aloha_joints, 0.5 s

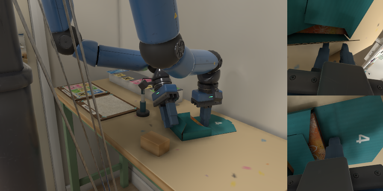R joints -19 13 68 0 -80 -54, 485 -80 13, 1 0 -100, 95 -30 1, 0. L joints -24 -1 81 41 -79 11, 343 -56 42, -21 -61 -77, -1 -78 63, 26. Torso joints 804. Base. Camera -168 -605 410, 55 76 -34, 81 -59 0
[-0.410, -0.013, 1.405, 0.713, -1.381, 0.188, 0.28, -0.326, 0.227, 1.184, -0.004, -1.399, -0.935, 0.00, 0.804, 0.000, 0.000, 0.000]

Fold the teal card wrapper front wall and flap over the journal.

[-0.411, 0.018, 1.343, 0.721, -1.357, 0.408, 0.28, -0.324, 0.233, 1.148, 0.002, -1.376, -0.930, 0.00, 0.803, 0.000, 0.000, 0.000]
